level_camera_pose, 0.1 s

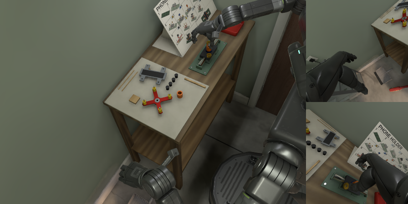R 138 968 947, -4 100 2, -84 -4 55, 68, tips 14 5 124, 23 88 125, 7 88 125, -10 41 66, -22 39 59. L -138 938 295, 0 100 0, 82 0 -57, 96, tips 15 12 123, 21 -106 124, 4 -106 125, -13 -107 122, -28 -104 102. Base. Camera 1926, -9 84 54, 99 10 0
R535742487496600502416496555068t500500500i500500500m500500500r500500500l500500500 L466735324500600500582500443096t500500500i500500500m500500500r500500500l500500500 B500500500

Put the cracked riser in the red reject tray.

R543745495497600502416496555068
